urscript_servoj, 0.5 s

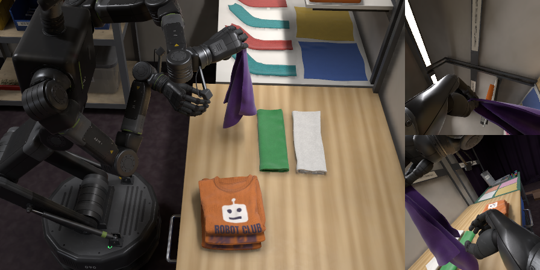R joints 33 -1 -59 116 -62 -110 125, 475 -48 982, 94 8 -32, 14 -98 15, 25, tips 16 28 124, 21 68 125, 4 69 125, -13 69 121, -28 71 109. L joints 111 -14 -94 67 14 -115 51, 584 -33 1189, 46 78 -43, -75 7 -66, 0, tips 16 -42 124, 22 -51 126, 3 -46 125, -13 -47 122, -28 -49 109. Torso joints 248. Base. Camera 514 -1153 2009, -3 68 -74, 100 4 0
servoj([0.5805, -0.0088, -1.0275, 2.0261, -1.0908, -1.9134, 2.1748]) # right
rq_move(189) # right
set_thumb([0.016, 0.028, 0.124]) # right
set_index([0.021, 0.068, 0.125]) # right
set_middle([0.004, 0.069, 0.125]) # right
set_ring([-0.013, 0.069, 0.121]) # right
set_little([-0.028, 0.071, 0.109]) # right
servoj([1.9342, -0.2372, -1.6395, 1.1641, 0.2509, -2.0066, 0.8954]) # left
rq_move(255) # left
set_thumb([0.016, -0.042, 0.124]) # left
set_index([0.022, -0.051, 0.126]) # left
set_middle([0.003, -0.046, 0.125]) # left
set_ring([-0.013, -0.047, 0.122]) # left
set_little([-0.028, -0.049, 0.109]) # left
set_torso([0.248])
set_base([0.000, 0.000, 0.0000])

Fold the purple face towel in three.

servoj([0.4984, 0.1587, -0.8920, 2.1281, -0.9324, -1.6583, 2.2690]) # right
rq_move(182) # right
set_thumb([0.015, 0.025, 0.124]) # right
set_middle([0.004, 0.068, 0.126]) # right
servoj([1.9354, -0.2378, -1.6394, 1.1631, 0.2509, -2.0070, 0.8943]) # left
rq_move(254) # left
set_thumb([0.022, -0.083, 0.097]) # left
set_index([0.018, -0.023, 0.110]) # left
set_middle([0.006, -0.034, 0.118]) # left
set_base([0.000, 0.000, 0.0001])
